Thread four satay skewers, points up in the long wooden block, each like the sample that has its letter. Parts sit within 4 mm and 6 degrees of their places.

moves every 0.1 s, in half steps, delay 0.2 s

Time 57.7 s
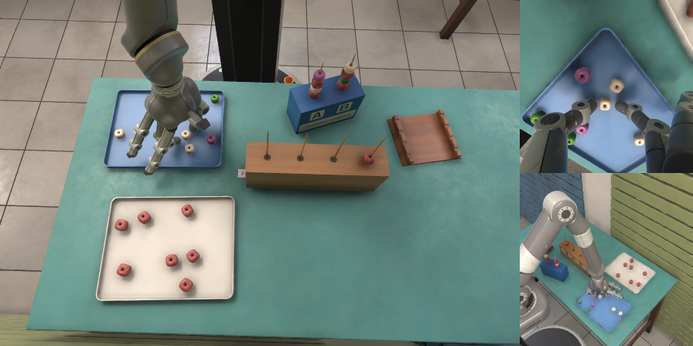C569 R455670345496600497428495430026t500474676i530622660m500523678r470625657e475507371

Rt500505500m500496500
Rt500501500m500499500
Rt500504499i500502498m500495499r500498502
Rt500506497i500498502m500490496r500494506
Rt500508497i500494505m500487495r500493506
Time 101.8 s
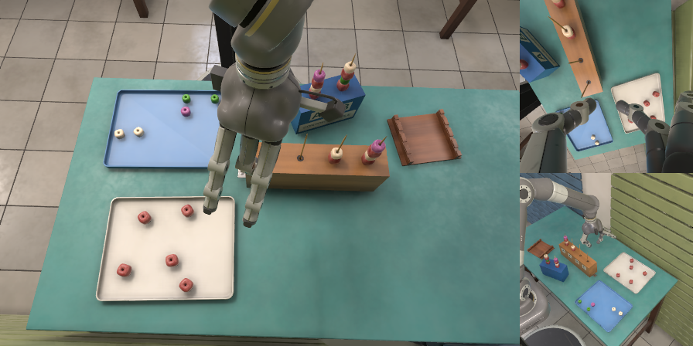C569 R495618308499600496463496407033t500470676i530622660m500527678r470624657e502493390

R415552480498518501500
R417556479498516501500
R417558479500516500500
R420560480498516501500
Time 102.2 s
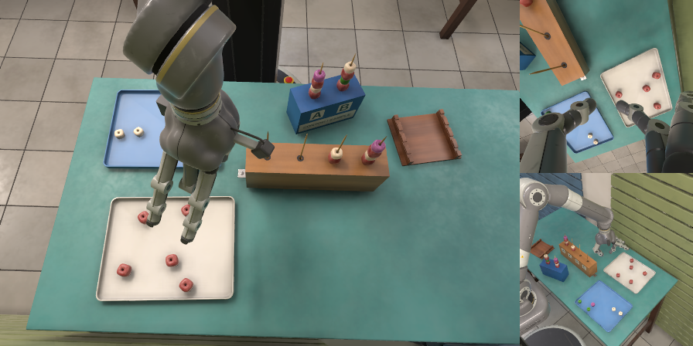C569 R476629303498600496451495413033t500470676i530622660m500527678r470624657e497500379

R421562479498518501500
R422564481498518501500
R424566480498516501500
R427568481498516501500
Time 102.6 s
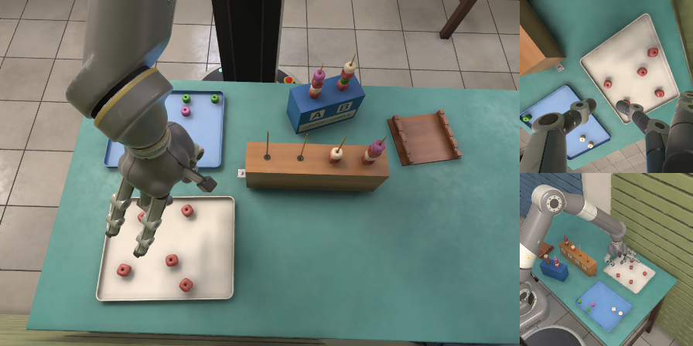C569 R457643298497600497440496420033t500470676i530622660m500527678r470624657e489511367

R429566482498516501500
R442558486498514501500
R456546488498512501500
R476524495
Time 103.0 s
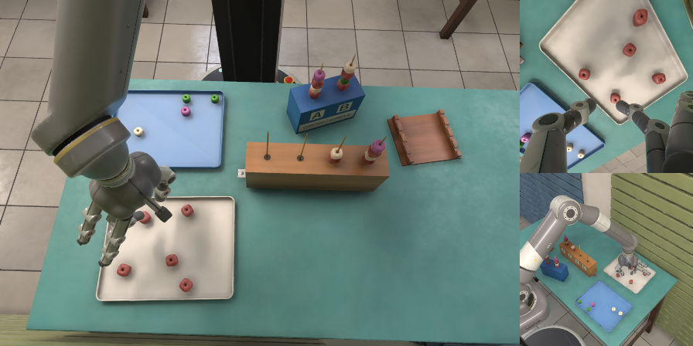C569 R441658294497600497431496428034t500470676i530622660m500527678r470624657e480524357

R493506499
hold
hold
R502516499498500501500
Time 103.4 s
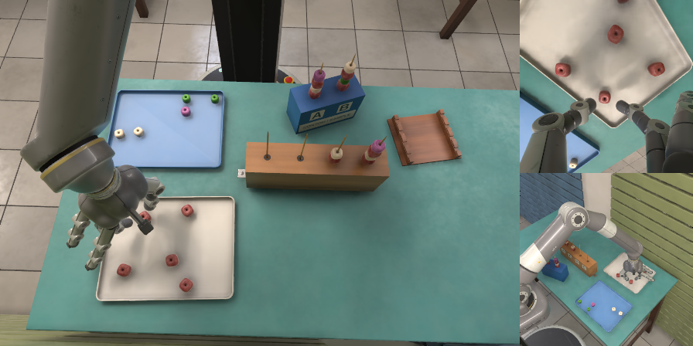C569 R437663293497600497428495431034t500470676i530622660m500527678r470624657e478527356

R504532498
R503538501
R500532500
R500518500
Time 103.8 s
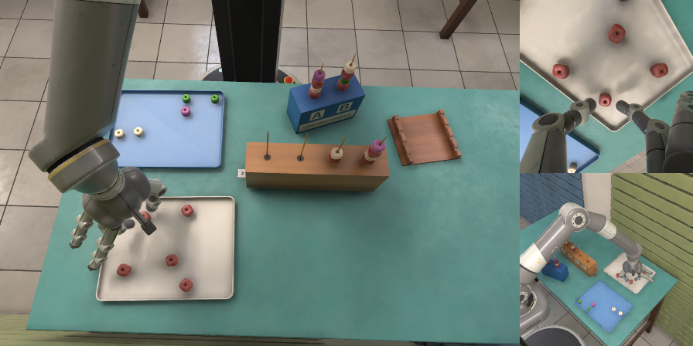C569 R437667292496600496428495431034t500470676i530622660m500527678r470624657e478530354

hold
hold
Rt500503500i500503497m500496500
Rt500504500m500495500
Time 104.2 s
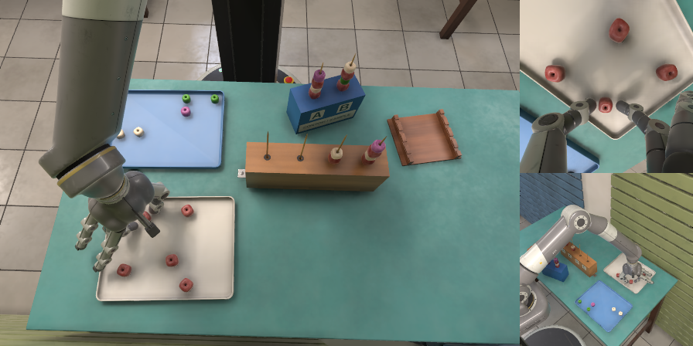C569 R437670292496600496428495431033t500471676i530622660m500527678r470624657e477531354

Rm500495500
R500504500t500504500m500495500
Rt500504500m500496500
Rt500504500
Rt500504500
